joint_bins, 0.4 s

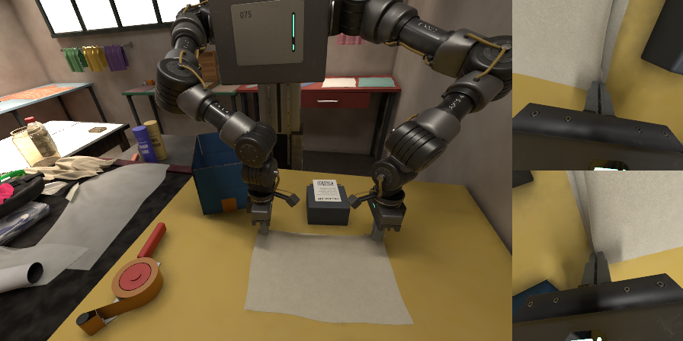R joints 75 -9 -118 67 -61 -4 -105, 478 22 836, 0 0 -100, 100 7 0, 2. L joints 67 44 -103 95 -62 -19 52, 457 329 836, 1 0 -100, -100 -7 -1, 2. Torso joints 863. Base. Camera 957 141 1366, -81 -22 -54, -20 98 -8

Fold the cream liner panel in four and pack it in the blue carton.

142 142 139 159 117 125 145 3 141 126 134 143 107 134 145 4 128 128 128 128
